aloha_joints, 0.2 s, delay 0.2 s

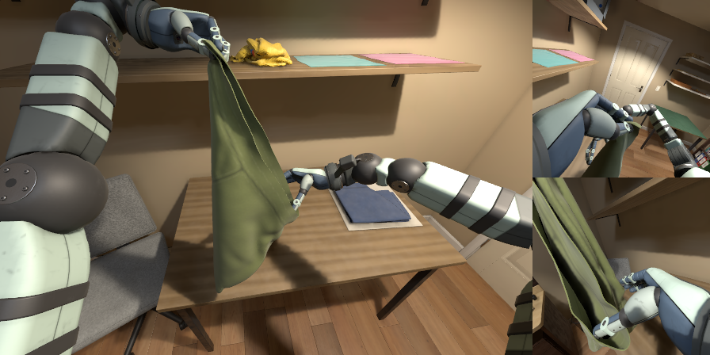R joints 117 56 70 104 15 -38 -14, 474 -71 1192, -47 76 -45, 86 52 -1, 79, tips 13 -7 104, 18 85 106, 3 85 106, -10 86 102. L joints 125 5 87 11 1 -108 17, 474 33 1485, -79 -51 -34, -53 85 -1, 0, tips 10 -32 105, 18 -41 105, 3 -42 106, -11 -38 102. Torso joints 769. Base. Head -5 38. Camera 142 -9 1515, 78 -7 -62, -8 -100 0
[2.177, 0.089, 1.515, 0.198, 0.017, -1.881, 0.297, 0.00, 0.010, -0.032, 0.105, 0.018, -0.041, 0.105, 0.003, -0.042, 0.106, -0.011, -0.038, 0.102, 2.041, 0.975, 1.221, 1.809, 0.257, -0.670, -0.248, 0.99, 0.013, -0.007, 0.104, 0.018, 0.085, 0.106, 0.003, 0.085, 0.106, -0.010, 0.086, 0.102, 0.769, 0.000, 0.000, 0.000, -0.085, 0.662]

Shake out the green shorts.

[2.179, 0.090, 1.513, 0.202, 0.024, -1.880, 0.292, 0.00, 0.017, -0.066, 0.087, 0.015, -0.020, 0.095, 0.004, -0.030, 0.100, -0.010, -0.039, 0.103, 2.042, 0.985, 1.217, 1.816, 0.258, -0.671, -0.253, 0.99, 0.013, -0.007, 0.105, 0.018, 0.085, 0.106, 0.003, 0.085, 0.106, -0.010, 0.086, 0.102, 0.769, 0.000, 0.000, 0.000, -0.085, 0.662]
